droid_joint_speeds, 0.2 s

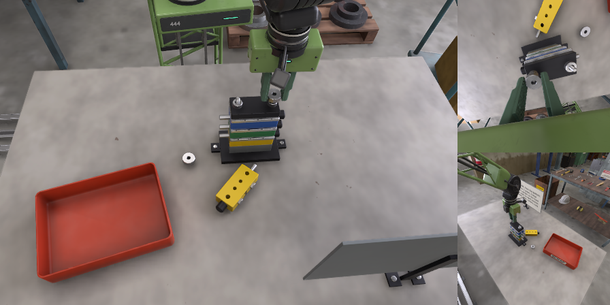R joints -6 27 98 0 55 -166, 815 76 169, 0 0 -100, -14 -99 0, 27. Torso joints 631. Base. Camera 1205 -108 638, -52 13 -85, 21 98 3

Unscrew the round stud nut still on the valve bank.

[0.00, 0.00, 0.00, 0.00, 0.00, -0.16, 0.77, 0.000, 0.000, 0.000, 0.00]
